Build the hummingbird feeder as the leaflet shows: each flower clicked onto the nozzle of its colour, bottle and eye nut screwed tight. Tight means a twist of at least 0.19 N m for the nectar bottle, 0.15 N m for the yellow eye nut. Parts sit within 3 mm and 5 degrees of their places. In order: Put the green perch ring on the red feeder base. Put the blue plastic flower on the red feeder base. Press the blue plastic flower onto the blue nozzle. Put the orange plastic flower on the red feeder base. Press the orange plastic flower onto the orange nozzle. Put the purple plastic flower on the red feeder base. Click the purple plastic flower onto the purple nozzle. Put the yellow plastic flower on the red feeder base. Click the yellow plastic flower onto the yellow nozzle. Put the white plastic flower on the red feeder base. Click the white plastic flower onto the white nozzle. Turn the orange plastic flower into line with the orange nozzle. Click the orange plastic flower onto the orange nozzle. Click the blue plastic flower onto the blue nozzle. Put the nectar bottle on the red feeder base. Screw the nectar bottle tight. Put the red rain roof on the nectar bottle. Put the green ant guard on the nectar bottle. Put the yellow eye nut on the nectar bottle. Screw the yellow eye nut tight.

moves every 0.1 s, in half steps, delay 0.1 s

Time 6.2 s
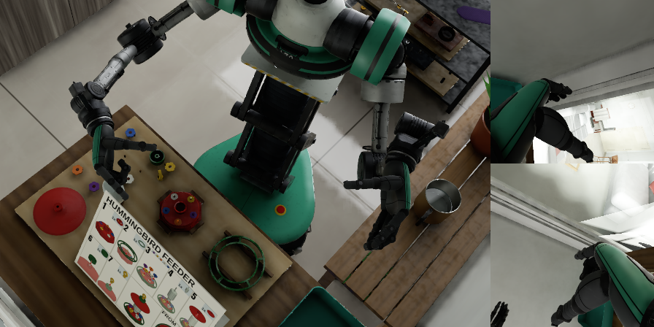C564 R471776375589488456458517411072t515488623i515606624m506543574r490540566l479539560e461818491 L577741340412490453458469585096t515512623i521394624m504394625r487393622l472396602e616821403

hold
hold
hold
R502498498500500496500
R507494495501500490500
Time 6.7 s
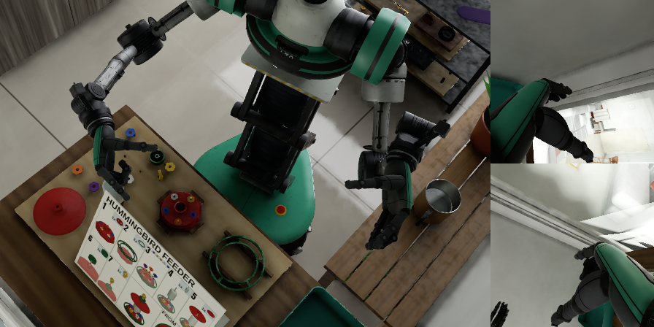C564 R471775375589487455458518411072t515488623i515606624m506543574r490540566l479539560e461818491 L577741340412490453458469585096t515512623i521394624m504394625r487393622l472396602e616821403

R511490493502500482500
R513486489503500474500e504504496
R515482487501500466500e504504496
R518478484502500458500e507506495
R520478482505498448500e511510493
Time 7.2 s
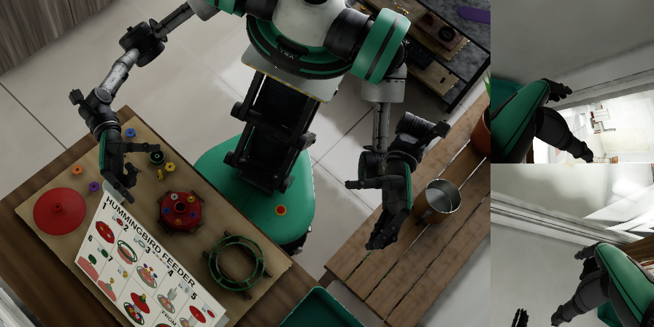C564 R474771373584469455463528411072t515488623i515606624m506543574r490540566l479539560e462819490 L577741340412490453458469585096t515512623i521394624m504394625r487393622l472396602e616821403

R520476480506498440500e513510491
R520476478507496432500e513512489
R518478478507494424500e515512489
R516486477510490419500e517514490
R516488479511488411500
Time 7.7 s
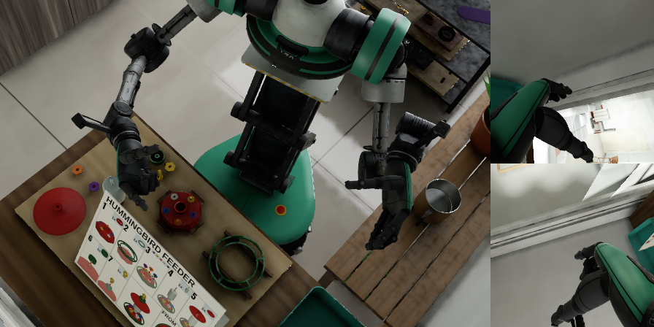C564 R478764367554429455491549413072t515488623i515606624m506543574r490540566l479539560e465822487 L577741340412490453458469585096t515512623i521394624m504394625r487393622l472396602e616821403

R514498479511486405500
R514508477512482399500
R514516477512480395500
R518530478513478391500
R522542478513478387500e523516486
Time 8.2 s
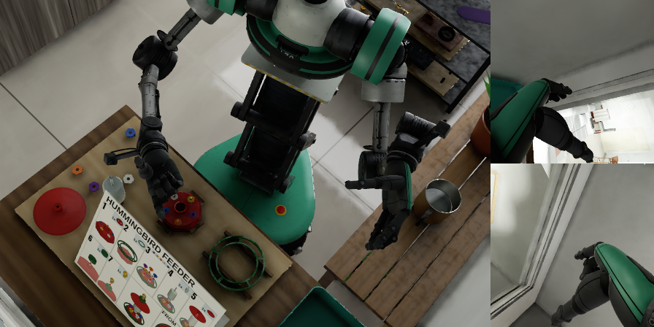C564 R479766360479418447554536424072t515488623i515606624m506543574r490540566l479539560e472827483 L577741340412490453458469585096t515512623i521394624m504394625r487393622l472396602e616821403

R528554479514478383500e523514486
R536562483512478381500e525514488
R544574486512478381500e527516489
R553582491510482380500e529516489
R561588496512486383500e529514489
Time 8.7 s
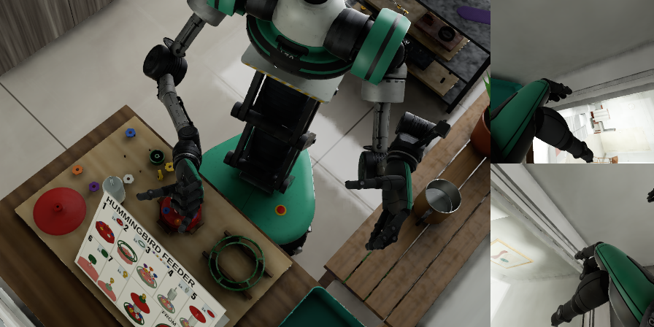C564 R487786355431479430572469438072t515488623i515606624m506543574r490540566l479539560e479831480 L577741340412490453458469585096t515512623i521394624m504394625r487393622l472396602e616821403

R568586503511490385500e529512489
R575586509511494387500e527512489
R581584516511500391500e527512491
R582580520510504397500e529510491
R582576526512508403500e529510491
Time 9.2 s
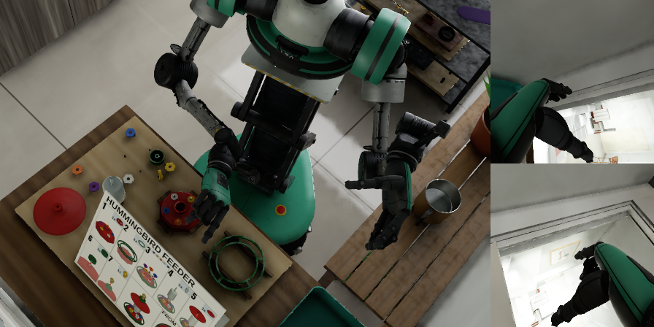C564 R505809357448546428524427436072t515488623i515606624m506543574r490540566l479539560e485834478 L577741340412490453458469585096t515512623i521394624m504394625r487393622l472396602e616821403

R579570532513512411500e527510493
R579564538514516417500e525508492
R572556539515518425500e523506492
R566550541515520433500e523506492
R560544540514522441500e521506494
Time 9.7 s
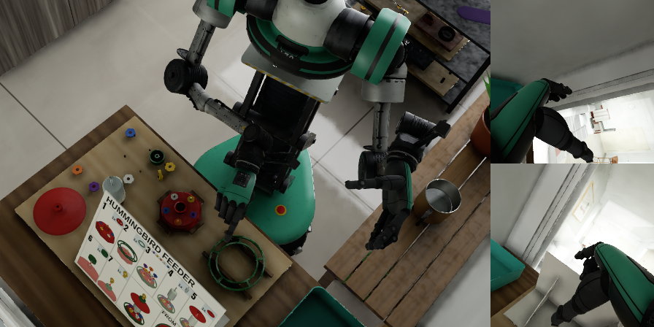C564 R527828366489579440461441429072t515488623i515606624m506543574r490540566l479539560e492836476 L577741340412490453458469585096t515512623i521394624m504394625r487393622l472396602e616821403

R554538540513520449500e519504494
R547532537512520457500e517502496
R539526534512518465500e517502496
R533520529511516473500e515502495
R525518527510514479500e510502497
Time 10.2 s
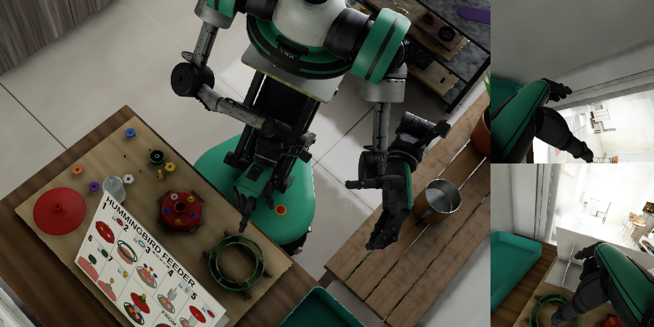C564 R542838377515584448429473435072t515488623i515606624m506543574r490540566l479539560e497838475 L577741340412490453458469585096t515512623i521394624m504394625r487393622l472396602e616821403

R518512520508510483500e506502497
R513508513505506488500e504500498
R505504507
hold
R500500500500500500500
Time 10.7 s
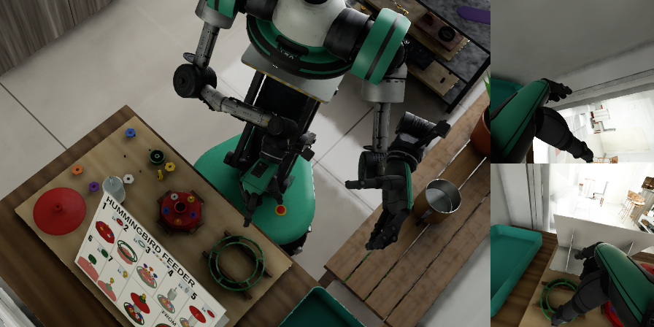C564 R545840380520585451423482439072t515488623i515606624m506543574r490540566l479539560e498838475 L577741340412490453458469585096t515512623i521394624m504394625r487393622l472396602e616821403

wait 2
R502530498502500502500t500504501i500496501
R504562498504498504500t500510501i500491501
R504588496505498507500t500511501i500489501
R504600496507498507500t500513500i500487500e503512514
R506606497507498507500t500512500i500487500e505510511
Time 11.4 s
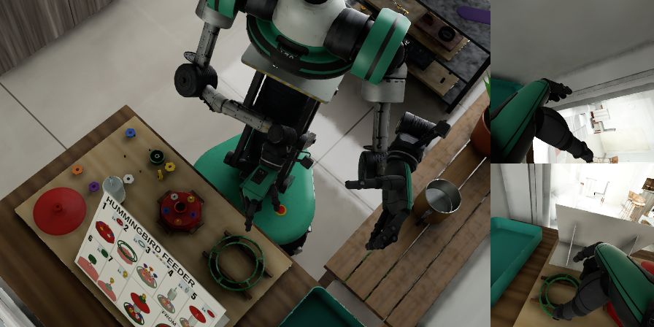C564 R546854380517587454424481437055t515498624i515595625m506543574r490540566l479539560e500841478 L577741340412490453458469585096t515512623i521394624m504394625r487393622l472396602e616821403

R506606497507498507500t500512500i500487500
R506604497507496507500t500513500i500487500
R506602497507496509500t500512500i500487500
R504588496505498507500t500510500i500488500
R504570498504498504500t500509500i500489500e516502498
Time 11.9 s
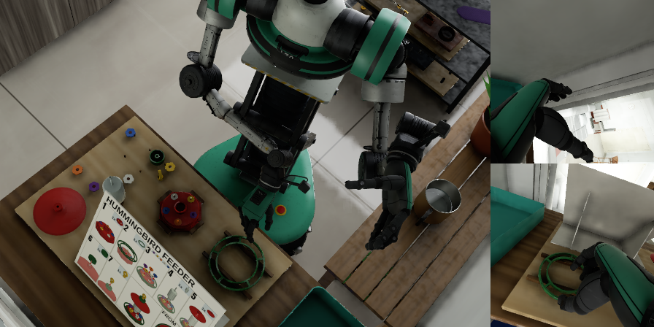C564 R547882379512591460427481434026t515518624i515573625m506543574r490540566l479539560e505844480 L577741340412490453458469585096t515512623i521394624m504394625r487393622l472396602e616821403

R502538500t500509500i500489500e506498497
R500512500t500510500i500496500
Rt500506500i500498500
Rt501510497i502488497m500500499r500500499l500500499
Rt500501500i500498500m500501500r500501500l501500500
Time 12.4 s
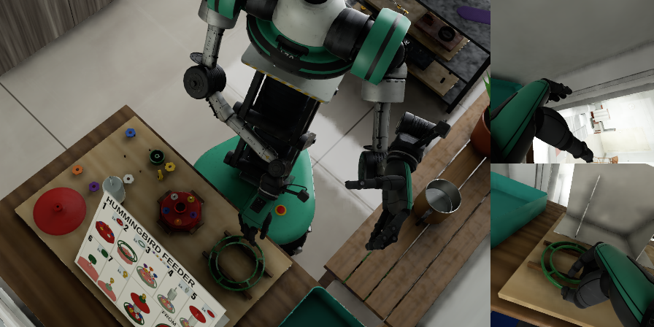C564 R547889378511592461428481433008t515530624i516563625m506543574r490540566l479539560e505843480 L577741340412490453458469585096t515512623i521394624m504394625r487393622l472396602e616821403

Rt500506498i500495498m500501500
Rt501518494i502485494m500500498r500500498l500500498
R500498500t500499500i500501500m500499500r500499500l499500500
Rt501506498i501494498m500499499r500500498l500500499
Rt499493503i498509503m500500502r500500501l500500501
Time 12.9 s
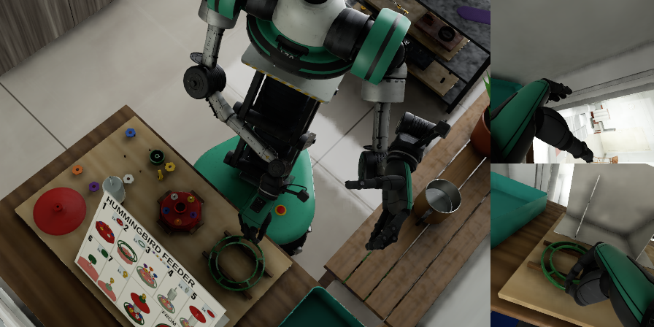C564 R547889378511592461428481433000t516540622i517552622m506544573r490540565l479539558e505843480 L577741340412490453458469585096t515512623i521394624m504394625r487393622l472396602e616821403

Rm500500501
hold
R500508500
R500526502500502500500i500501500
R500538504
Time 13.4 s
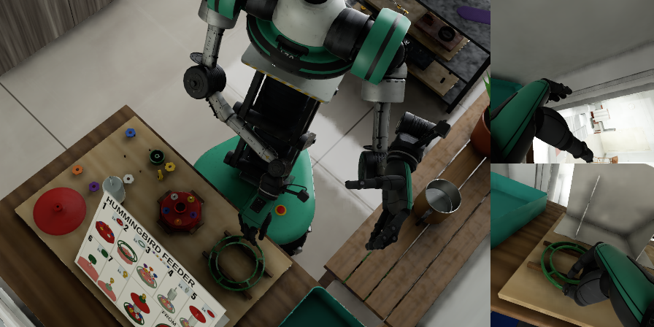C564 R547890378511592461428481433003t515533625i516560625m506543574r490540566l478539559e505843480 L577741340412490453458469585096t515512623i521394624m504394625r487393622l472396602e616821403

R500538502
R500526502
R500512502
hold
hold
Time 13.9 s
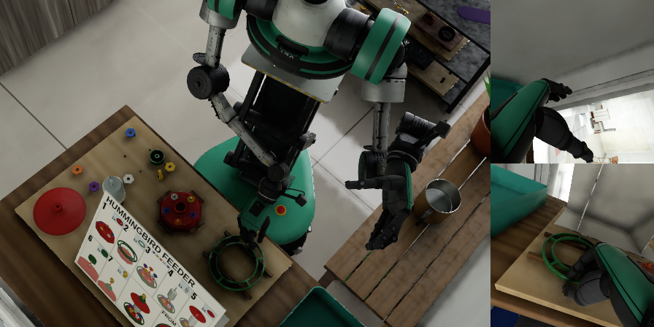C564 R547897379511592461427481434004t515533625i516560625m506543574r490540566l478539559e508844481 L577741340412490453458469585096t515512623i521394624m504394625r487393622l472396602e616821403

hold
Rt500504500i500498500
Rt500506500i500496500
Rt500506500i500496500
Rt500506500i500495500
Rt500505500i500495500
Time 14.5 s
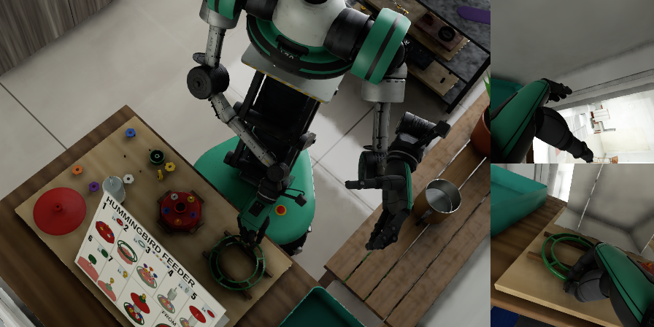C564 R547897379511592461427481434000t515539625i516557626m506543574r490540566l478539559e508844481 L577741340412490453458469585096t515512623i521394624m504394625r487393622l472396602e616821403

Rt500504499i500498499
Rt501509497i501493497m500500499r500500499l501500499
Rt501514495i502488495m500500497r500500497l501500497
R498496500502500500500t502514494i503486494
R489474505502502502500t502514494i503485494m500500497r500500497l501500497
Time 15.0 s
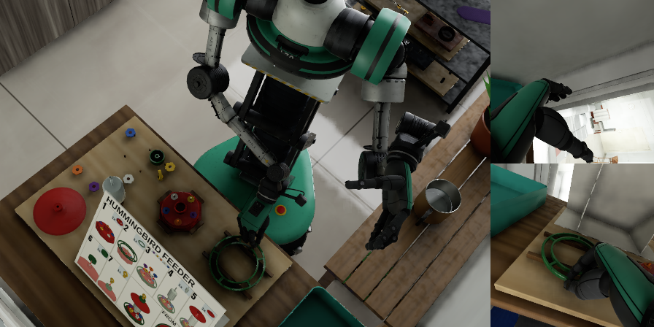C564 R547897379511592462427481434000t515542624i516556625m506544572r490540563l479539557e508844480 L577741340412490453458469585096t515512623i521394624m504394625r487393622l472396602e616821403

R475452512504506504500m500500497r500500497l501500498
R447448525505510509500m500500497l500500498e459498510
R422454538507512511500m500500497r500500497l500500498e444498521
R412468558507506511500e425500543
R413480570503496506500m500500497r500501497l500501498e413498566
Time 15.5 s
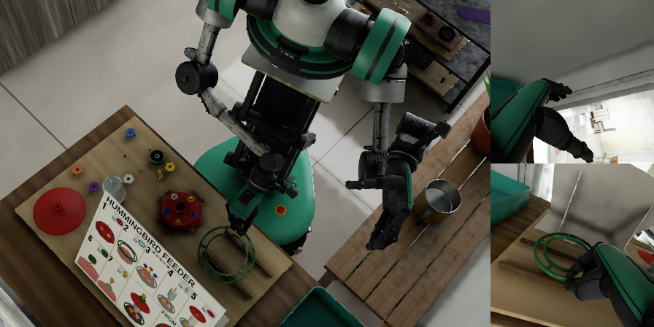C564 R532886387502594465424479438000t515542624i517556625m506544568r491540559l479539554e495844486 L577741340412490453458469585096t515512623i521394624m504394625r487393622l472396602e616821403

R416490580500486504500e403492585
R419494586498480504500m500500497l500501498e400480599
R425500591494484499500r499501499l500501499e409470606
R429506589492492495500e423464607
R440508580491500493500m500501498r499501499l500501499e444466595
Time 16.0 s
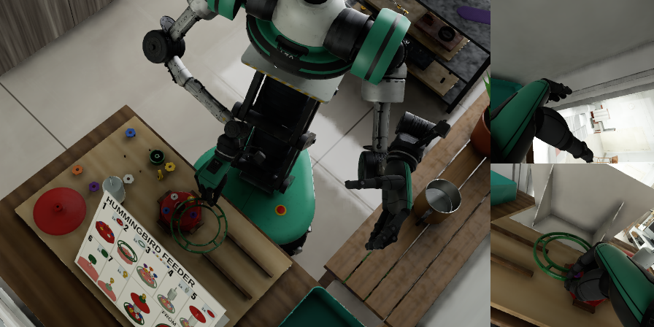C564 R513884407505593463432476430000t515542624i517556625m506544564r490541557l479541552e475840506 L577741340412490453458469586096t515512623i521394624m504394625r487393622l472396602e616821403

R455508566491506491500e464472575
R476506538
R493502513498502498500t503513495r500502499
hold
R500500498
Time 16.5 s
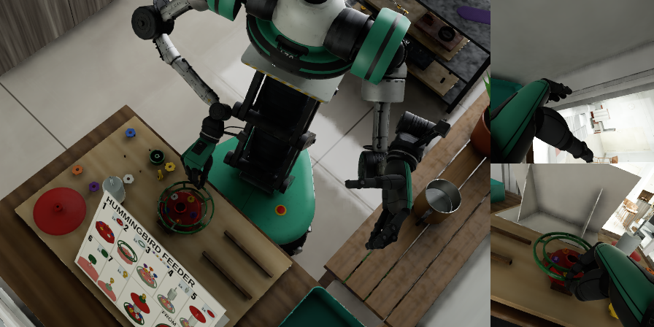C564 R506886418508590458430475433000t515542624i517556625m506545562r490543556l478542551e467834522 L577741340412490453458469585096t515512623i521394624m504394625r487393622l472396602e616821403

hold
hold
R500504500500510500500
R500510498500518498500
R502514496500522498500
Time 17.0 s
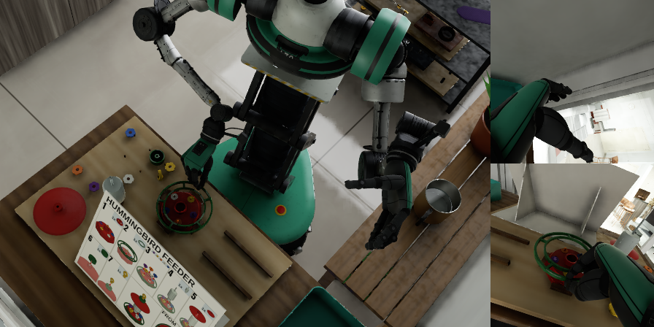C564 R505887418506590458425476438000t515542624i517556625m506545562r490543556l478542551e469837521 L577741340412490453458469585096t515512623i521394624m504394625r487393622l472396602e616821403

R504514496500522498500
R504514496500522498500
R502512498500520498500
R500506498500514500500
hold
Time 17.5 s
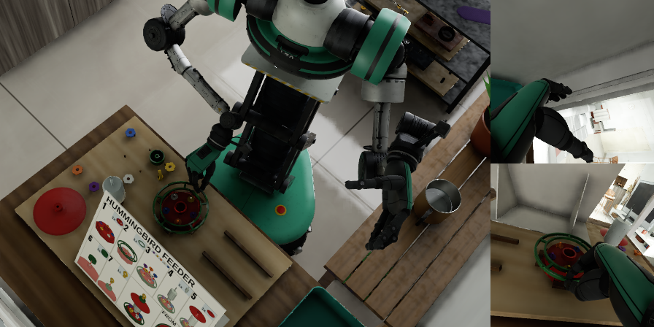C564 R506890417500590457415478452000t515542624i517556625m506545562r490543556l478542551e476842517 L577741340412490453458469585096t515512623i521394624m504394625r487393622l472396602e616821403

R500500500t504513495
hold
hold
hold
R500506500502496502500
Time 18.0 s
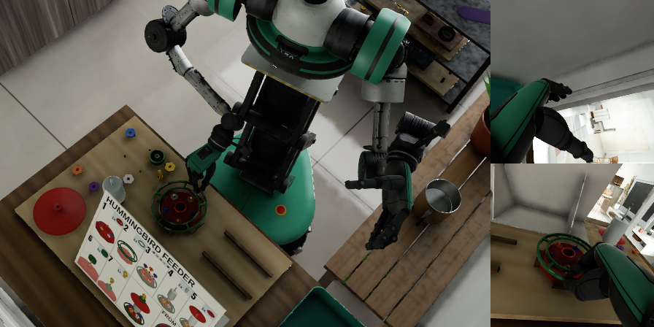C564 R506890417500590457415477452000t516542624i517556625m506545562r490543556l478542551e476842517 L577741340412490453458469585096t515512623i521394624m504394625r487393622l472396602e616821403

R500514500504492504500
R500520500502492504500
R500522500e498498496
R500522500
R500518500
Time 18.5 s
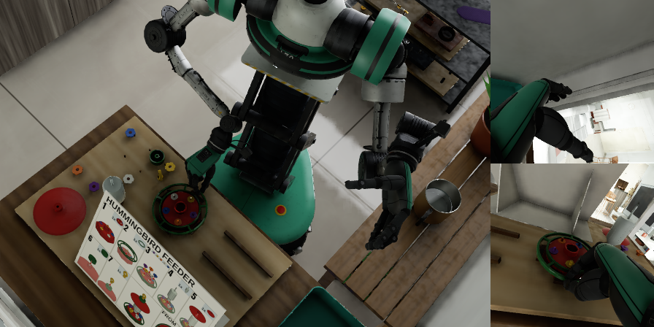C564 R506895417500591458418476448000t516541624i517556625m506545562r490543556l478542551e475842517 L577741340412490453458469585096t515512623i521394624m504394625r487393622l472396602e616821403

R502514502
hold
R500500500
hold
Rt502510497i501489496
Rt501503499i500496499
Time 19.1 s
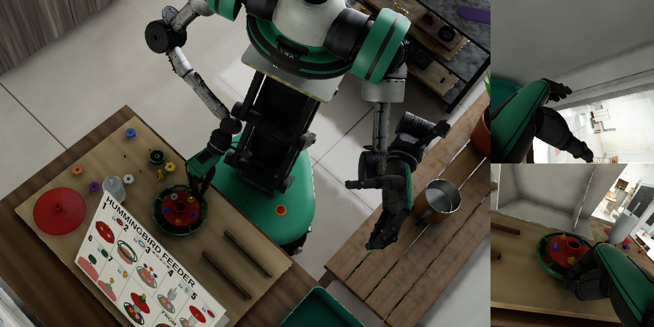C564 R506897417500591458418476448000t516541624i517556625m506545562r490543556l478542551e476842517 L577741340412490453458469585096t515512623i521394624m504394625r487393622l472396602e616821403

Rt500499500i500501500
Rt500499500i500501500
Rt500499500i500502500
Rt500498500i500502500
Rt501497500i500503500
hold
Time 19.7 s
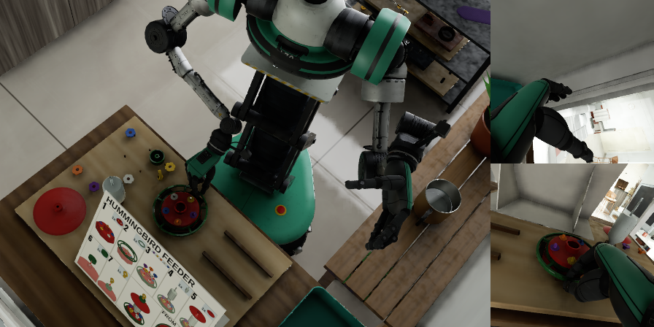C564 R506897417500591458418476448000t516539624i517559626m506545562r490543556l478542551e476842517 L577741340412490453458469585096t515512623i521394624m504394625r487393622l472396602e616821403

Rt500496500i499500500m500500502r500499502l500499501
Rt499497500
Rl500499501
R502498500i499500500m500497504r500497504l501499505
R502498502m500499507r500498506l501499504
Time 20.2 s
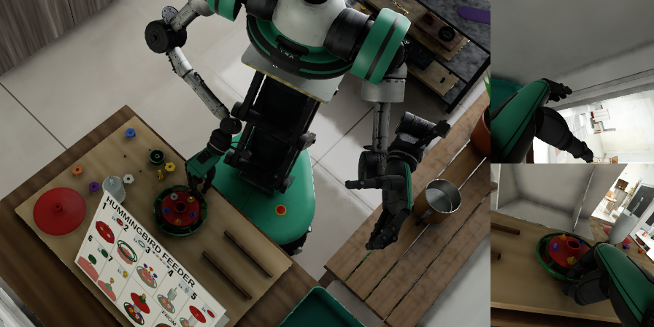C564 R506897417500591458418476448003t516534624i516560626m506545564r490542557l478541552e476842517 L577741340412490453458469585096t515512623i521394624m504394625r487393622l472396602e616821403

Rt499499500m500500505
R502498502m500500503r500501503l500500502
R502494500m500500502r500500502
R502488500m500500502r500500502l500500502
R500472500m500500502
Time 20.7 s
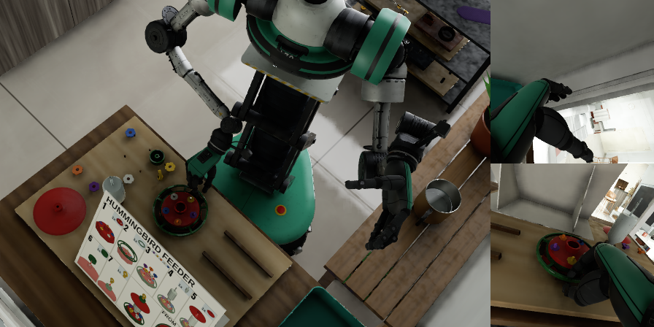C564 R506896417500591458418476448003t515533624i516560626m506543571r490540564l478540557e476842517 L577741340412490453458469585096t515512623i521394624m504394625r487393622l472396602e616821403

R500460500m500500502l500500501
R500470500m500501502r500500501l501500501
hold
Rl501500501
hold
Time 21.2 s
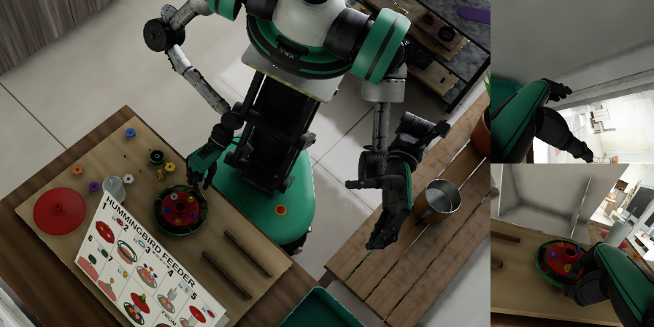C564 R506890417500591458418476448003t515533624i516560626m506544574r490540566l479539559e475841517 L577741340412490453458469585096t515512623i521394624m504394625r487393622l472396602e616821403

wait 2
R483480512500514500500t500495500i499505500
R461460528500528498500t500489500i499511500e491494511
R444450543498540498500t500486500i499514500e488492519
R435452552494548497500t500490500i500510500e491492525
R430474561490552495500e494494536
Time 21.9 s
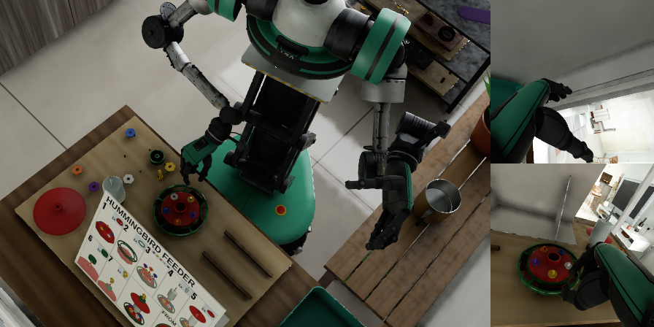C564 R498882424492591458408477467021t515522624i515572626m507544574r490540566l479539559e473840521 L577741340412490453458469585096t515512623i521394624m504394625r487393622l472396602e616821403

R427498569489554493500e498494544
R426518573487554493500e499494548
R426524573484554494500e501490546
R428528573484552496500e501488546
R428526575482548498500e497484548
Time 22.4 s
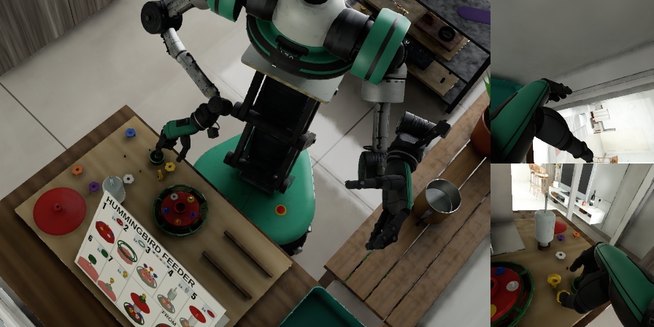C564 R478884442477586455403483516025t515519624i515574626m507544574r490540566l479539559e472837534 L577741340412490453458469585096t515512623i521394624m504394625r487393622l472396602e616820403

R430524577478538498500e488470559
R432520582474526495500e492456580
R433514588470510495500e492434600
R437508590466498497500e490414600
R451504573470492499500e494420582
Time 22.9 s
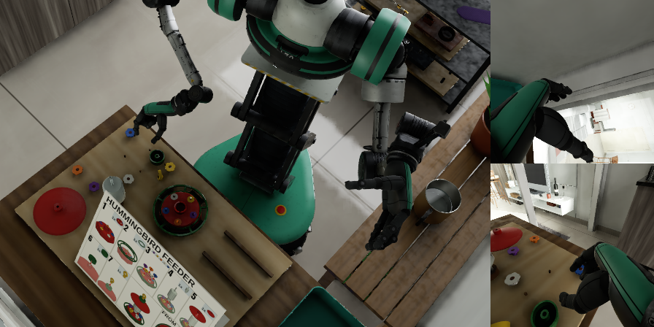C564 R459889462469576443409494541025t515519624i515575626m507544574r490540566l479539559e470823556 L577741340412490453458469586096t515512623i521394624m504394625r487393622l472396602e616821403

R462502555476492500500e527450575
R476502536486496501500e540480560
R490500521e529496531
R497500506e511502509
R500500500500500500500e504502502
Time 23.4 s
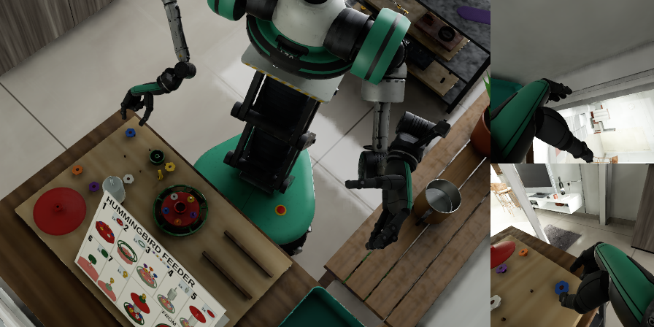C564 R452889473473566430407500537025t515519624i515575626m507544574r490540566l479539559e475816567 L577741340412490453458469585096t515512623i521394624m504394625r487393622l472396602e616821403

hold
hold
R497520488e530534501
R494540475e557562498
R493544473e559566492
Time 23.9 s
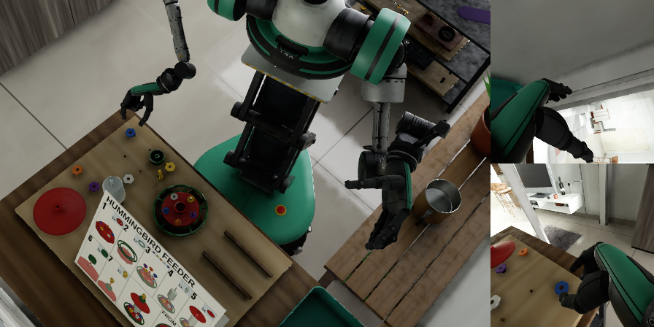C564 R452892471473566430407501537025t515519624i515575626m507544574r490540566l479539559e481823567 L577741340412490453458469585096t515512623i521394624m504394625r487393622l472396602e616821403

R492534477e545550490
R495520485e527528493
hold
hold
hold
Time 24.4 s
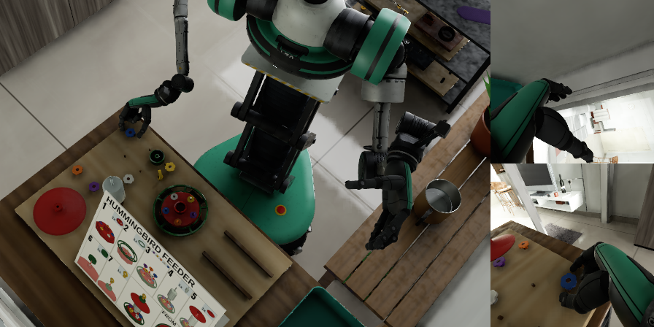C564 R451898467473566430407500537025t515519624i515575626m507544574r490540566l479539559e487829566 L577741340412490453458469585096t515512623i521394624m504394625r487393622l472396602e616820403

hold
hold
Rt500506500i500494500
hold
Rt500505500i500494500
Rt500504500i500494500
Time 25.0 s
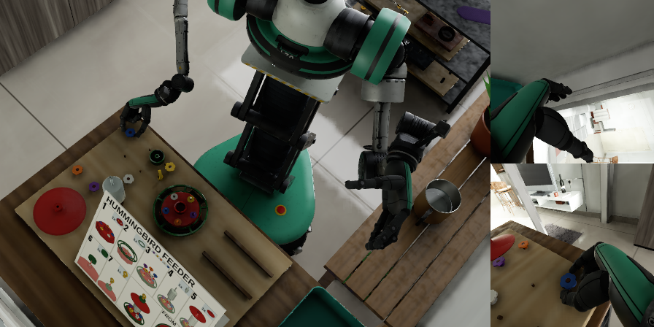C564 R451898467473566430407500537017t515524624i515569626m507544574r490540566l479539559e487829566 L577741340412490453458469585096t515512623i521394624m504394625r487393622l472396602e616821403

Rt500504500i500493500
Rt500503499i500496499
Rt501509498i502490497m500500498r500500498l500500499
Rt501516496i502485495m500500497r500500497l500500497
R502486496t502518495i503483495m500500497e510504505
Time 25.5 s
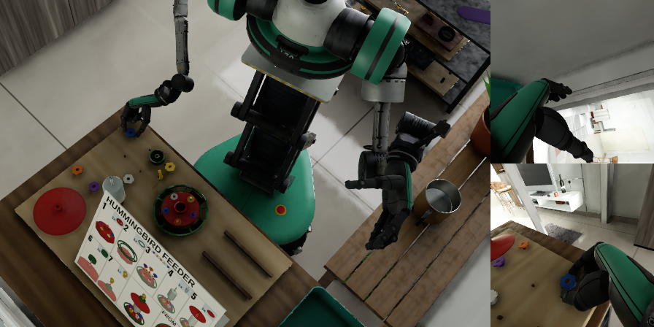C564 R451898467473566430407500537015t515525624i515566626m507544573r490540565l479540559e487829566 L577741340412490453458469585096t515512623i521394624m504394625r487393622l472396602e616821403

R505460490500502500500t501519495i502483495m500500497r500500497l501500498e527508511
R513438473500506500500t502518495m500500497r500500497l501501498e546524505
R523426450500508500500m500500497l500501498e542540480
R533426429500510500500t502516496i503484495m500500497r500500497l500500498e531556453
R540434418500512500500t501511498i502489497m500500497l500500498e525566428
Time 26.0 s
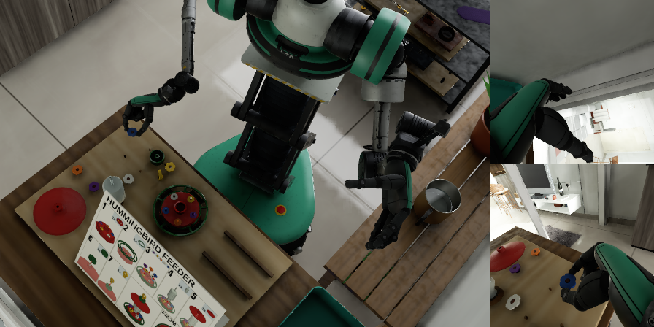C564 R455883457469567432409500542014t515526624i515566625m507544568r490540560l479540554e495837562 L577741340412490453458469585096t515512623i521394624m504394625r487393622l472396602e616821403

R543450412500514500500t500508498i501492498m500500497r500501497l500501498e529570406
R545468406500514500500m500500497l500501498e535568391
R548482402500514500500m500501498e538560379
R550492398500514500500r500501499e541548373
R550500398500514500500e539532373
